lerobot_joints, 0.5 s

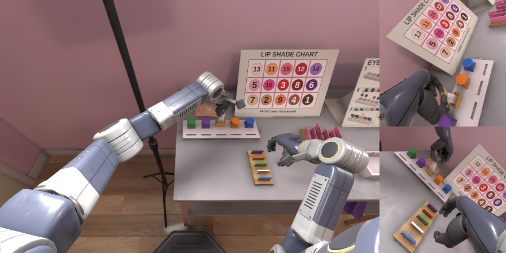R joints 62 7 -32 116 26 -92 -32, 404 -309 97, -1 0 -100, 98 19 -1, 43, tips 14 18 124, 23 76 125, 7 76 126, -10 40 66, -21 39 60. L joints -11 64 -59 47 42 -57 15, 607 -138 101, -2 1 -100, -80 60 2, 0, tips 19 -37 106, 19 -55 108, 6 -44 68, -9 -40 61, -21 -40 55. Torso joints 609. Base. Head 0 53. Camera 108 0 662, 60 0 -80, 0 -100 0
{"right_j1.pos": 62.3, "right_j2.pos": 6.7, "right_j3.pos": -32.0, "right_j4.pos": 116.5, "right_j5.pos": 26.4, "right_j6.pos": -91.9, "right_j7.pos": -32.5, "right_grip.pos": 44, "right_thumb_x.pos": 14.4, "right_thumb_y.pos": 18.4, "right_thumb_z.pos": 124.0, "right_index_x.pos": 23.5, "right_index_y.pos": 76.0, "right_index_z.pos": 125.2, "right_middle_x.pos": 6.6, "right_middle_y.pos": 76.3, "right_middle_z.pos": 125.8, "right_ring_x.pos": -9.7, "right_ring_y.pos": 40.3, "right_ring_z.pos": 66.2, "right_little_x.pos": -21.4, "right_little_y.pos": 38.8, "right_little_z.pos": 59.9, "left_j1.pos": -10.7, "left_j2.pos": 63.9, "left_j3.pos": -59.0, "left_j4.pos": 46.9, "left_j5.pos": 41.7, "left_j6.pos": -57.1, "left_j7.pos": 15.2, "left_grip.pos": 0, "left_thumb_x.pos": 19.3, "left_thumb_y.pos": -36.5, "left_thumb_z.pos": 105.8, "left_index_x.pos": 19.1, "left_index_y.pos": -55.5, "left_index_z.pos": 107.7, "left_middle_x.pos": 6.2, "left_middle_y.pos": -43.6, "left_middle_z.pos": 68.3, "left_ring_x.pos": -9.5, "left_ring_y.pos": -40.1, "left_ring_z.pos": 61.0, "left_little_x.pos": -20.9, "left_little_y.pos": -39.6, "left_little_z.pos": 55.2, "t1.pos": 608.7, "forward.pos": 0.0, "left.pos": 0.0, "turn_left.pos": 0.0, "pan.pos": 0.1, "tilt.pos": 52.7}

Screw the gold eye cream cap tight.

{"right_j1.pos": 62.3, "right_j2.pos": 6.7, "right_j3.pos": -32.0, "right_j4.pos": 116.5, "right_j5.pos": 26.4, "right_j6.pos": -91.9, "right_j7.pos": -32.5, "right_grip.pos": 45, "right_thumb_x.pos": 13.9, "right_thumb_y.pos": 18.1, "right_thumb_z.pos": 124.0, "right_index_x.pos": 23.4, "right_index_y.pos": 76.0, "right_index_z.pos": 125.2, "right_middle_x.pos": 6.6, "right_middle_y.pos": 76.2, "right_middle_z.pos": 125.9, "right_ring_x.pos": -9.7, "right_ring_y.pos": 40.4, "right_ring_z.pos": 65.7, "right_little_x.pos": -21.2, "right_little_y.pos": 38.8, "right_little_z.pos": 60.0, "left_j1.pos": -13.1, "left_j2.pos": 67.6, "left_j3.pos": -50.5, "left_j4.pos": 31.0, "left_j5.pos": 68.1, "left_j6.pos": -58.7, "left_j7.pos": -38.4, "left_grip.pos": 0, "left_thumb_x.pos": 19.5, "left_thumb_y.pos": -51.0, "left_thumb_z.pos": 97.8, "left_index_x.pos": 21.6, "left_index_y.pos": -40.9, "left_index_z.pos": 98.7, "left_middle_x.pos": 6.2, "left_middle_y.pos": -43.6, "left_middle_z.pos": 64.3, "left_ring_x.pos": -9.9, "left_ring_y.pos": -40.6, "left_ring_z.pos": 57.3, "left_little_x.pos": -21.2, "left_little_y.pos": -41.0, "left_little_z.pos": 51.5, "t1.pos": 608.5, "forward.pos": 0.0, "left.pos": -0.1, "turn_left.pos": 0.0, "pan.pos": 0.1, "tilt.pos": 52.7}
